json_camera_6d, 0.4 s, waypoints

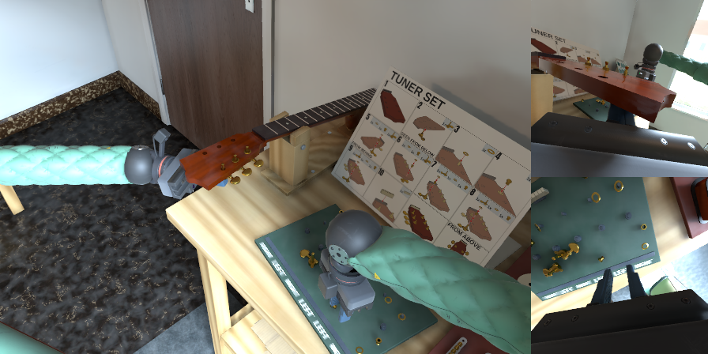R 137 240 916, 0 70 71, 35 67 -66, 25. L -94 6 1044, 90 16 -39, -40 66 -64, 0. Base. Camera 1719, -1 -70 -71
{"right": {"position": [0.137, 0.240, 0.916], "rotation": [0.937, -0.251, 0.244, 0.350, 0.669, -0.655], "gripper": 0.025}, "left": {"position": [-0.094, 0.006, 1.044], "rotation": [-0.155, -0.737, -0.658, -0.397, 0.656, -0.642], "gripper": 0.000}, "base": [0.000, 0.000, 0.000]}

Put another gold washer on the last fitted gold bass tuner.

{"right": {"position": [0.174, 0.299, 0.910], "rotation": [0.836, -0.393, 0.382, 0.548, 0.592, -0.591], "gripper": 0.025}, "left": {"position": [-0.093, 0.004, 1.042], "rotation": [-0.173, -0.740, -0.650, -0.400, 0.656, -0.640], "gripper": 0.000}, "base": [0.000, 0.000, 0.000]}
